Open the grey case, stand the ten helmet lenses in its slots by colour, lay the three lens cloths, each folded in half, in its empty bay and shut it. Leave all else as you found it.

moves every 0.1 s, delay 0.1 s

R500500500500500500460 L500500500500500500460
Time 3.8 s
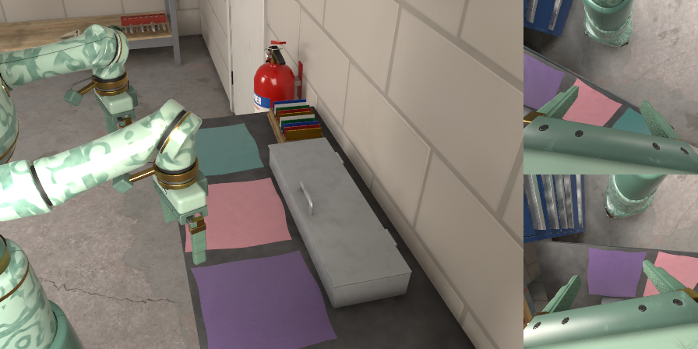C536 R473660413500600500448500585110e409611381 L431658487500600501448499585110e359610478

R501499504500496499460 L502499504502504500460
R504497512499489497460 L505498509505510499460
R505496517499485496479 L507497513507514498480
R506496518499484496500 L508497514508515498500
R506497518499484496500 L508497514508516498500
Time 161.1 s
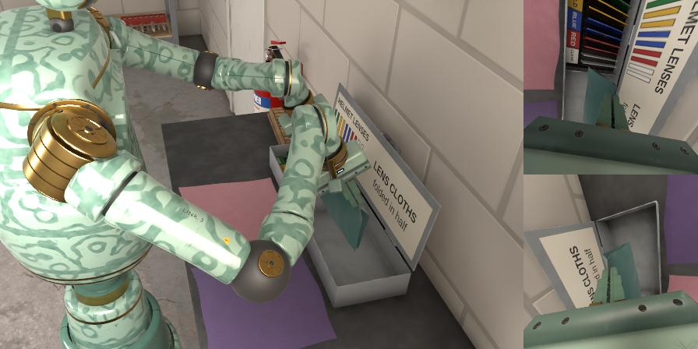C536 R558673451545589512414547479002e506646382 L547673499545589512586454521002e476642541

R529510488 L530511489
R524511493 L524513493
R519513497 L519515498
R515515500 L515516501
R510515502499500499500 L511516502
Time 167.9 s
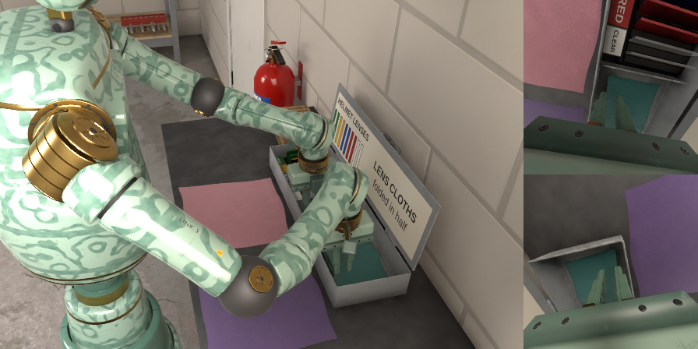C536 R547702440505600502403506476016e502651380 L537702488505600501597495523016e475649529

R491478498 L491477498
R490484498 L490483498
R493492498 L493492498
R497497499 L497498499
hold
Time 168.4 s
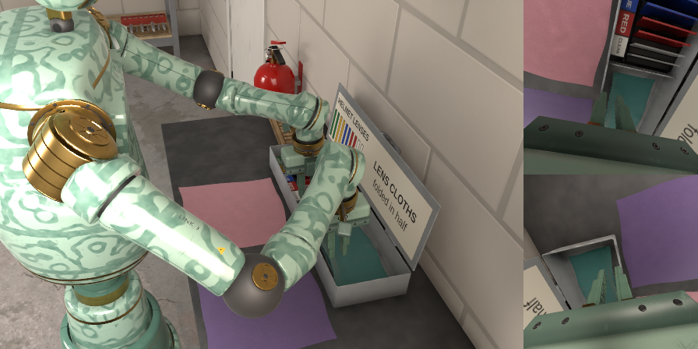C536 R543693439505600501403505476016e503647377 L533693487505600501597495524016e475648532

hold
R478499510500503501534 L482499511500503501534
R458499519500505502500 L465498521500505502500
R457500523499504501500 L463499525
R467501522499502501500 L469501523499501501500
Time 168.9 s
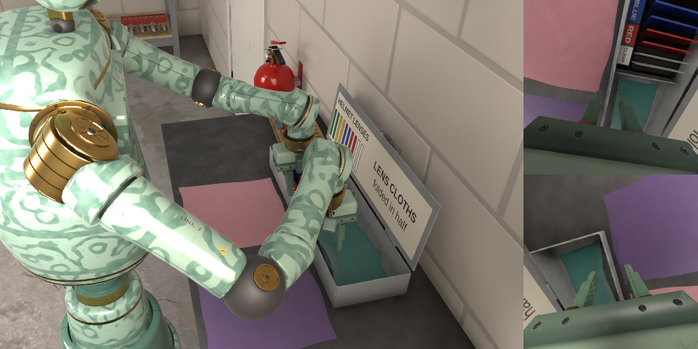C536 R532693444504600501402504480050e503648378 L524693492504600501598496519050e470651543

R473502521 L474502521500500502500
R475502520500500502500 L474502520500500502500
R474501521e501506516 L473502520500500502500
R473502521500500502500 L473502521500500502500
R473503520 L474503521500500502500
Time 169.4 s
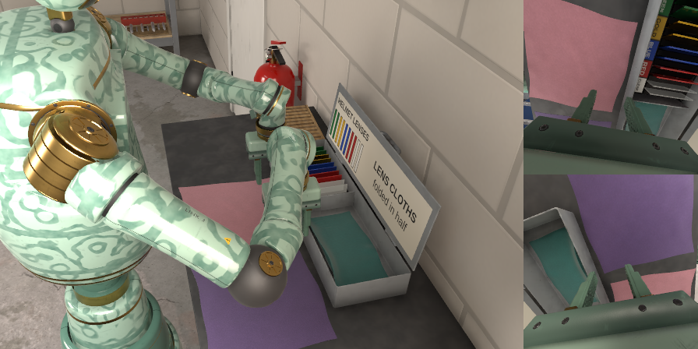C536 R518694455502600500402502481050e504650386 L510694504502600500598498519050e460652558

R474502520 L474503520
R475503520 L475503519
R476504519 L476504519500500501500
R477504518 L478505519
R478505519e496507519 L477506519
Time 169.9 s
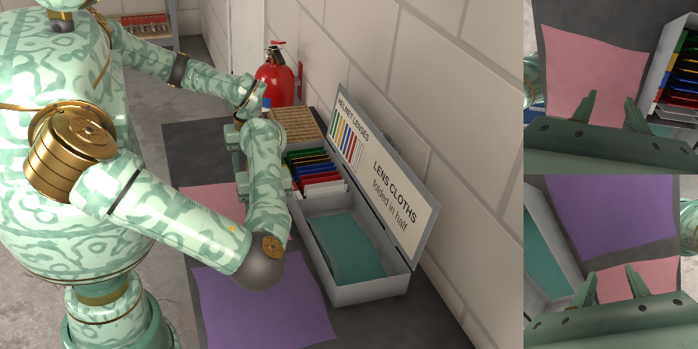C536 R504696465501600500402500482050e505652396 L496696514500600500598500519050e448652569

R476508523e493510524 L475508523
R474512525e491511526 L475511525
R480512519e491510519 L481513519
R489510511 L489511511
R495507503 L495506503
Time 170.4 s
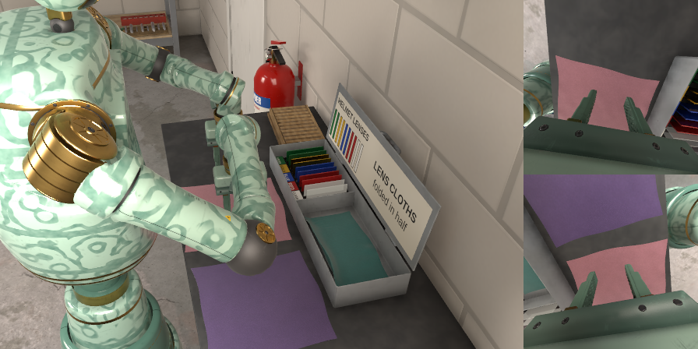C536 R493701476501600500402500482050e500657406 L485701525500600500598500519050e434652576

L499502500
hold
hold
R499510498500500501500 L499510500e494508496
R497520497 L498520499
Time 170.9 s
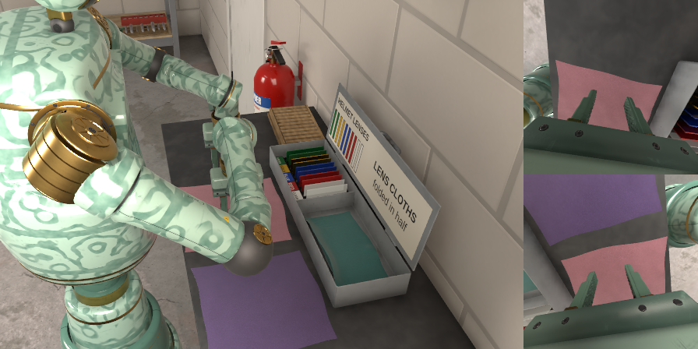C536 R492703477500600500402500482050e499658406 L484703526500600500598500519050e433653576

R496524496500499501500 L498524499500500499500
R496523496500499501500 L498523499
R498518497500500501500 L499518499
R499511499 L499511499
R500509499 L499509500
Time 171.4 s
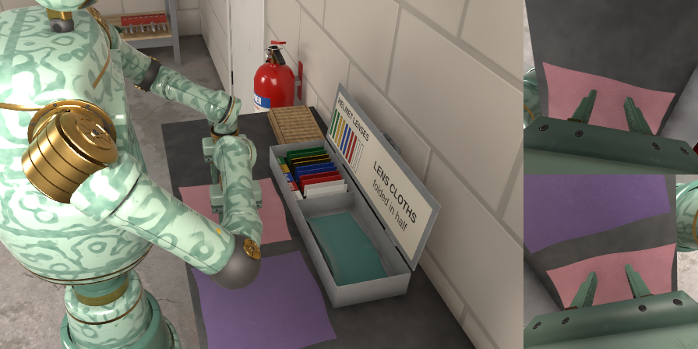C536 R491714475498600500402498481050e494663404 L484714525500600500598500519050e429658573

R500508500 L500508500
R500505500 L500505500
hold
hold
hold
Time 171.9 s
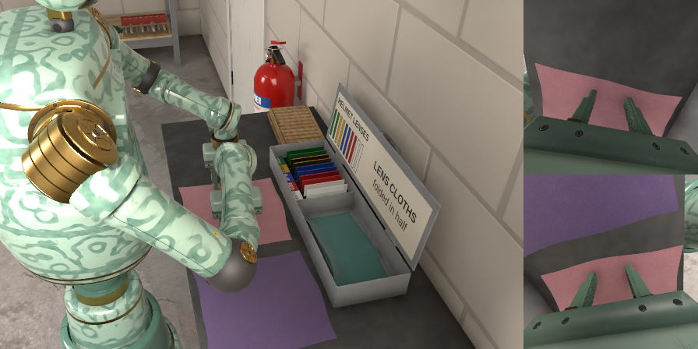C536 R491717475498600500402498481050e493664404 L484717525501600500598499519050e429659572

hold
R500501500 L500501500
R500502500 L500502500
R500503500 L500502499
R500503499 L500502499
R499502499 L500502500
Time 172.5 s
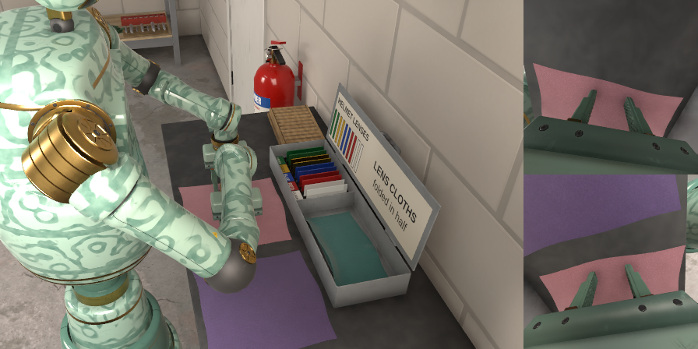C536 R491718475498600500402498481050e493665404 L484718525501600500598499519050e428660572

R499502500 L499502500
R500502500 L499502500
R500503500 L500503500
hold
hold
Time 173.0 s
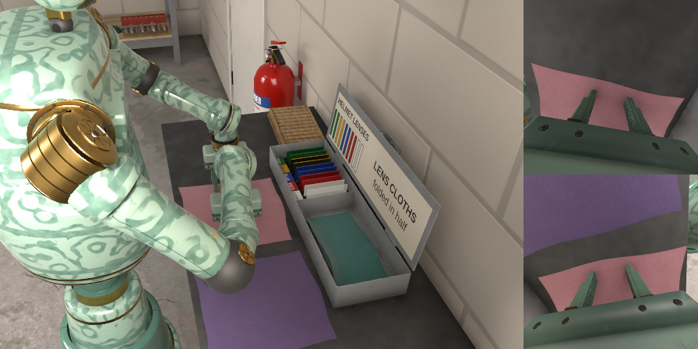C536 R491718475498600500402498481050e493665404 L484718525501600500598499519050e428660572

hold
R500503500500500500492 L499502500499500500492
R500502500
hold
hold
R500502500500500500490 L500502500500500500490
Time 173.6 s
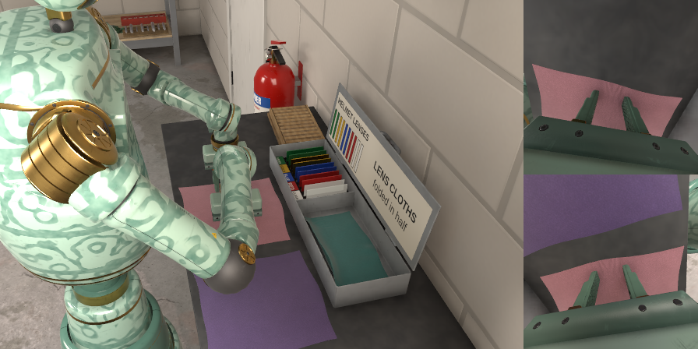C536 R491718475498600500402498481043e493665404 L484718525501600500598499519042e428660572

hold
hold
hold
R500502500500500500490 L500502500500500500490
hold
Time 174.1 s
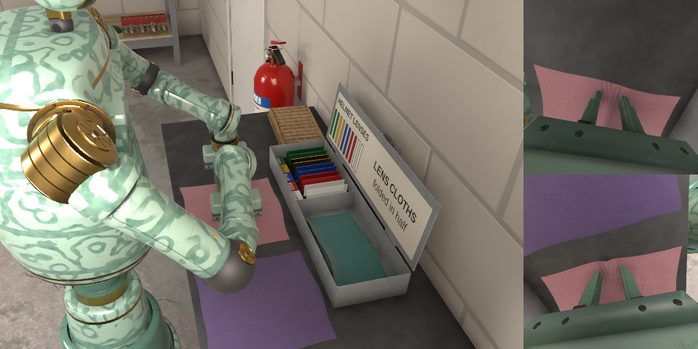C536 R491718475498600500402498481023e493665404 L484718525501600500598499519023e428660572

hold
hold
R500502500500500500490 L500502500500500500490
hold
R500502500500500500497 L500502500500500500497
hold
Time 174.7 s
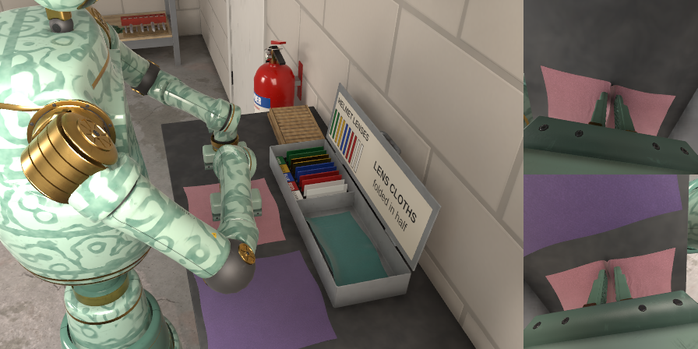C536 R491718475498600500402498481011e493665404 L484718525501600500598499519011e428660572

R500503500500500500494 L500502500499500500494
R500503500500500500494 L500502500499500500494
hold
R500502499
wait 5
R500503500
hold
hold
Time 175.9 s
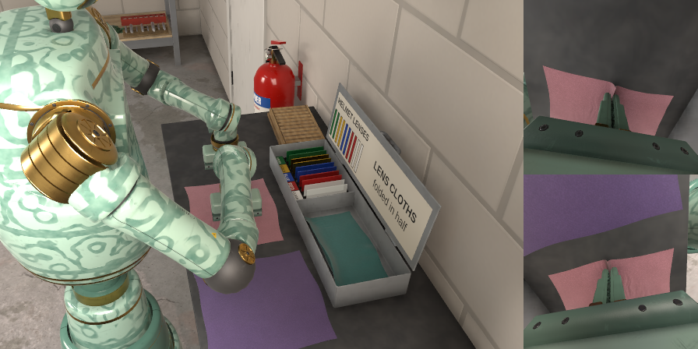C536 R491718475498600500402498481002e493665404 L484718525501600500598499519002e428660572

R500502499
hold
hold
hold
R500503500
hold
hold
R500502499
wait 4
R500503500
hold
hold
R500502499
hold
hold
hold
R500503500
hold
hold
R500502499
hold
hold
hold
R500503500
hold
hold
R500502499
hold
hold
hold
R500503500
hold
hold
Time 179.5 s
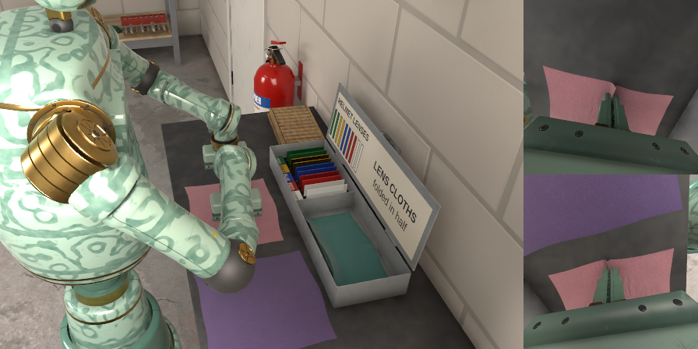C536 R491718475498600500402498481002e493665404 L484718525501600499598499519002e428660572

R500502499
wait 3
R500501500 L500501500
R500499500500501499500 L500500500501500501500
R500496500 L500497500
R500493499500500499500 L500493500
R500488500500500499500 L500488501500500499500
R501483500500500498500 L500483501500500498500
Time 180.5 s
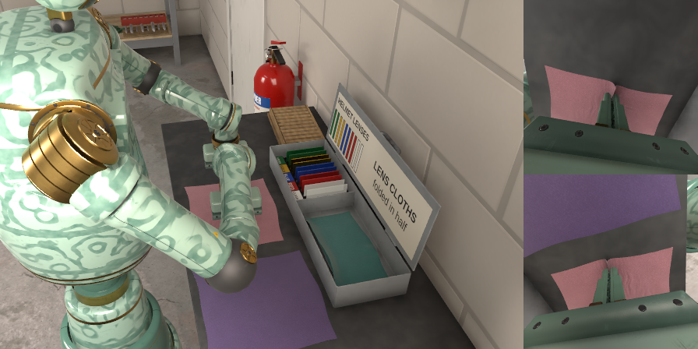C536 R491716475500600500402500481002e494664404 L484716525500600500598500519002e429659572

R502477501501500496500 L502478501501500497500
R503474501501500496500 L503474501501500496500
R505471501501499495500 L504471501501500495500
R507470502501499494500 L506470502501499494500
R511470503501499492500 L510470502502499492500
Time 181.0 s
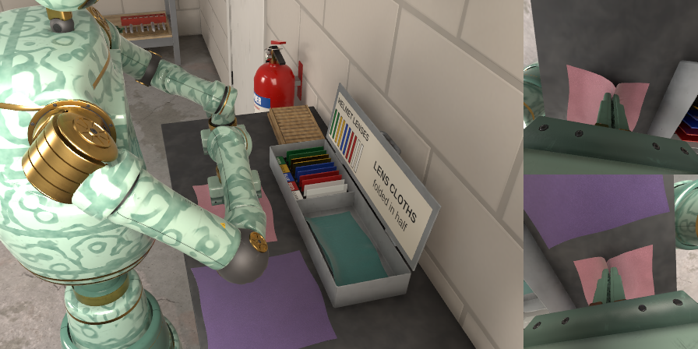C536 R493703476508600502402508481002e500657405 L485703526508600502598492519002e431653577

R514469504501499491500 L513470503502499491500
R518468503502500490500e513481505 L516470503502499490500e507493503
R521468503502500489500e512482503 L519469503502499489500e509494501
R526469501502499489500 L524469500503499489500e514494498
R530469498502499489500 L529469498503499489500e519494495
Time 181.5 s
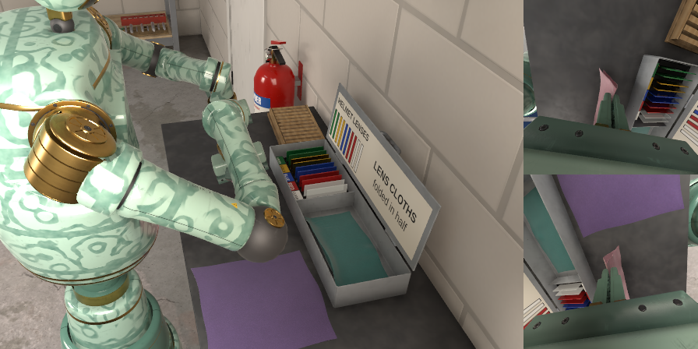C536 R502686477526597505406526480002e508646406 L494686527526596506594473520002e436648578

R534471493502499490500 L533472493502499490500
R537474487502499491500 L535475487502500491500
R540479479502499493500 L538479479502500492500
R541484474501499494500 L539484474502499494500
R536492476500500496500e497504475 L534491476501499496500
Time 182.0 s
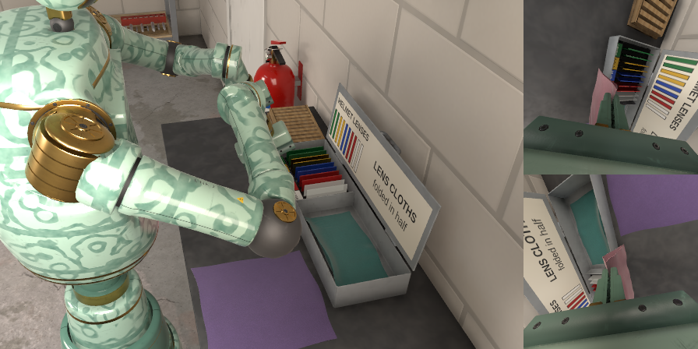C536 R522673471540591510411541480002e511640395 L513673520541591510588458520002e453647569

R529497482500500497500 L527496482500500497500
R524498486501500497500 L523498486500500497500
R524498486501499497500 L523499486
R525500484 L523500484501499498500
R525501484 L524501484e515503478
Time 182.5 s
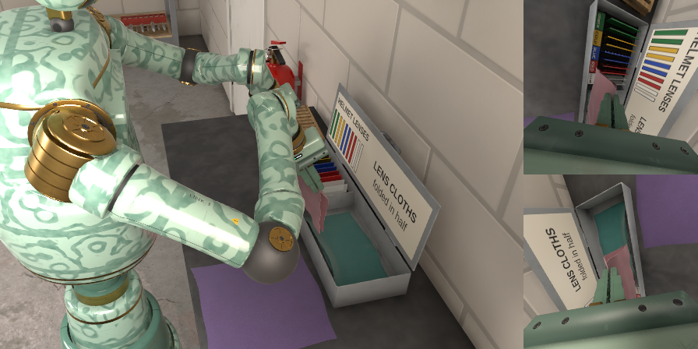C536 R537671461545589511414546479002e509642386 L528671511545589511586454521002e463647558

R524500485 L523502485e514503478
R525501485 L524502485499500500500
R532503482 L532503482
R539505478 L539505479
R540507478 L539508479
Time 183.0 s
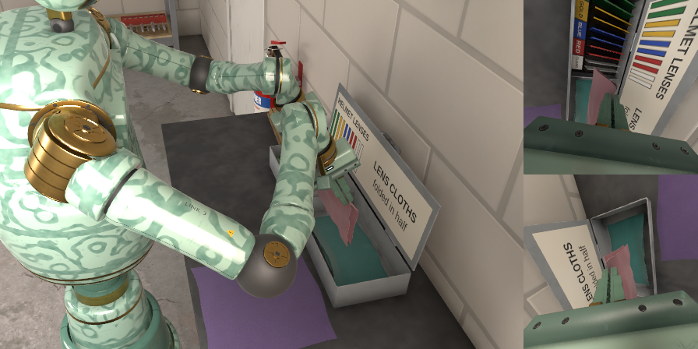C536 R553672453545589511414546479002e508642380 L543672502545589511586453521002e473646544

R536509481 L535509482
R529511487 L529511488
R524512493 L525513494
R519512498 L520514498
R515512500 L515513501
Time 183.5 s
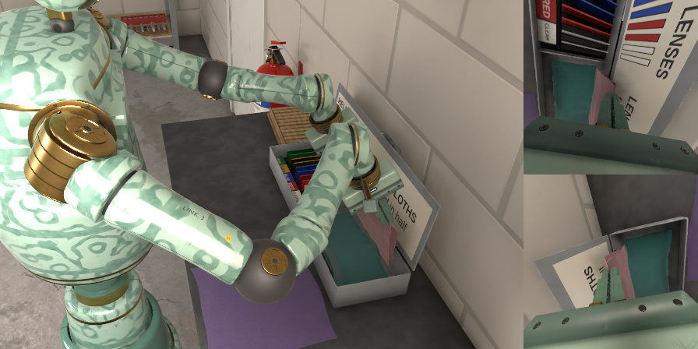C536 R570678445545589511414546479002e507642380 L560678495545589511586454521002e479642531

R510513501 L510514502
R506513502 L506515502
R503511501 L503513502
R501508501499499500500 L501509502
R499504501 L499505501
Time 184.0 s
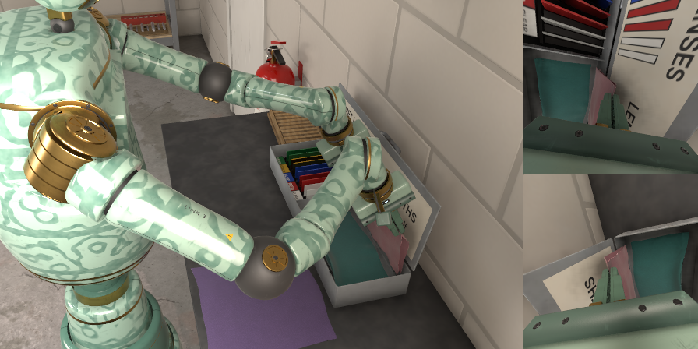C536 R575685446545589511414546479002e507644383 L565685495545588511586453521002e479642529

R499501500
hold
hold
hold
hold
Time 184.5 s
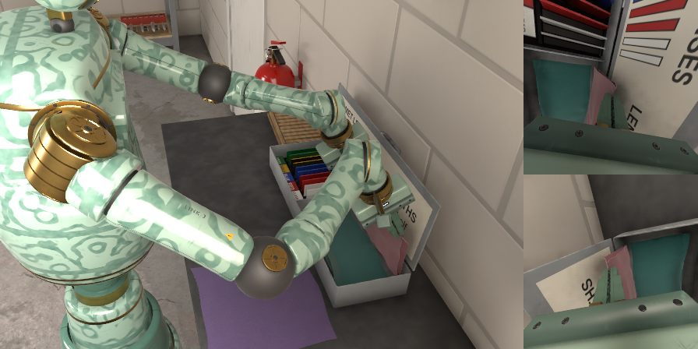C536 R575686446545589511414546478002e507644383 L564686495546588511586453521002e479643529

hold
R499499499
hold
hold
hold
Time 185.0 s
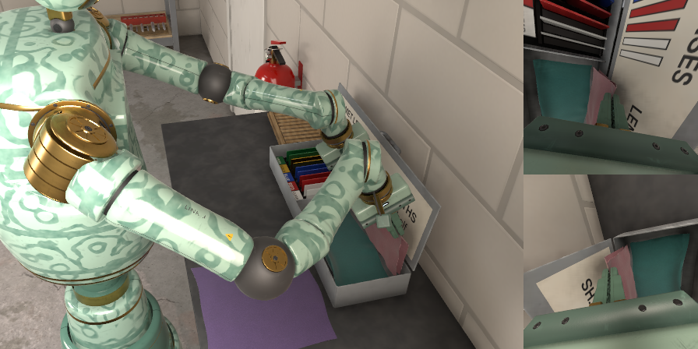C536 R575686446545589511414546478002e507644383 L564686495546588511586453521002e479643529

hold
hold
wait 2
R499505501500501499500 L500505500
R498511501 L499510500500499500500
R496513500 L496512499
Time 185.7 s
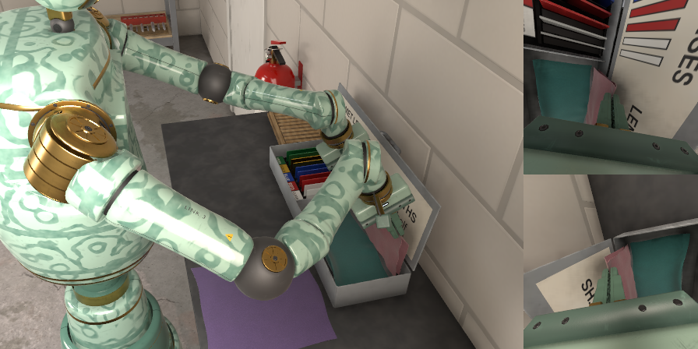C536 R574688446545588511414547479002e506645383 L564688495545588511586453521002e479643528

R494511499500500501500 L493511498500500501500
R490509498500500502500 L490510498500500502500
R488508497500500503500 L489508497499500503500
R487509497499500505500 L487508496499500505500
R486510496498500506500 L485510496499500506500
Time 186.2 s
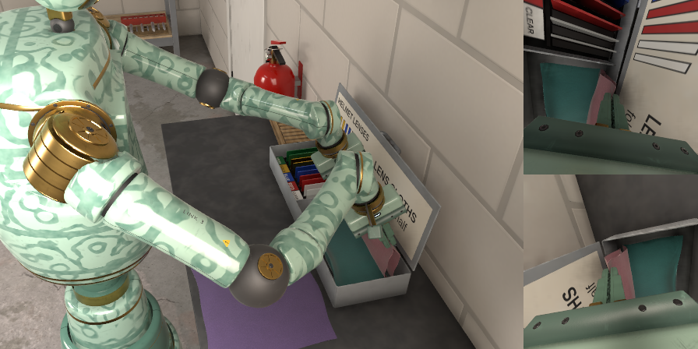C536 R570693445542590510412544479002e505648381 L560693494542590511587456522002e477646529

R484511496498500507500 L484512496498500507500
R483513496498500507500 L483512496498500507500
R483514496498500508500 L482513496498500508500
R483514496498500508500 L482515496498500508500
R483515496498500508500 L483515496498500508500
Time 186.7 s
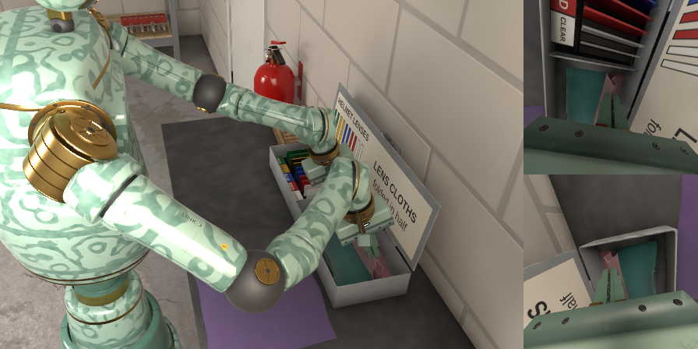C536 R562700443530595507407531478002e503649381 L551700492530595508592469523002e475650528

R482517495498500508500 L483516495498500508500
R483517496499500507500 L483516495498500507500
R485516496499500507500 L484516496499500507500
R486515497498500507500 L486515497499500507500
R486514497498500507500 L487513497498500507500
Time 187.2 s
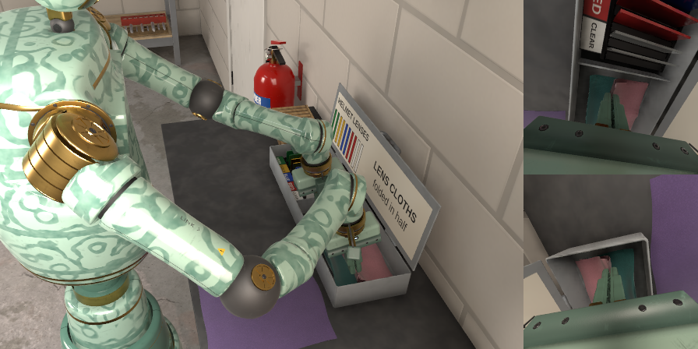C536 R553709441517599504404517477002e502652381 L543709490516599505596483524002e473653526

R488512497498500506500 L489511497498500506500
R491509498499500504500 L490510498499500504500
R495505499500500502500
R498502499500500501500 L497502500500500501500
R499500500
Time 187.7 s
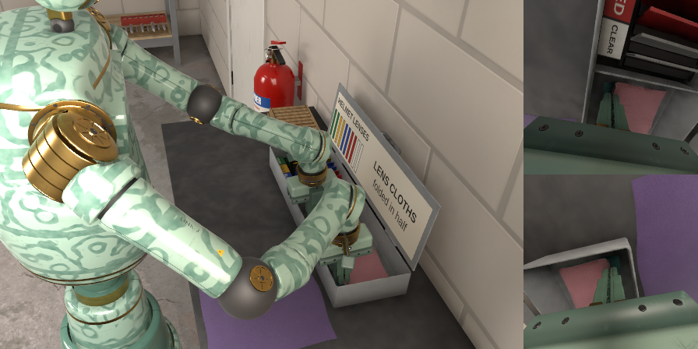C536 R548714440509600502403509477002e501653381 L538714489509600503597491524002e472655525

hold
L500499500
hold
R500499500500500500511 L500499499500500500511
L500499499499500500500
hold
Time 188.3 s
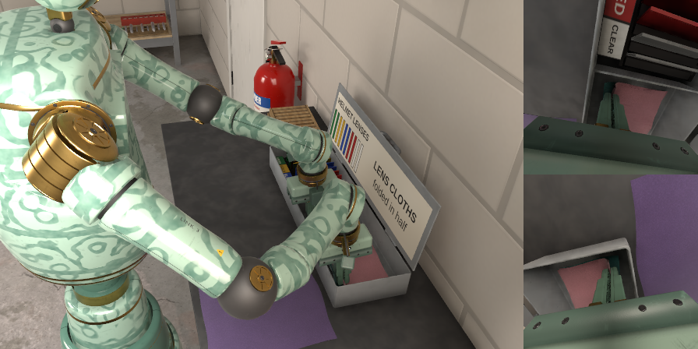C536 R548714440509600502403509477013e501653381 L538714488508600503597491524013e472654525

R499499500
hold
hold
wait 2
R498497500499499503500 L497497500499501502500
R496494499499499506500 L494494499499501505500
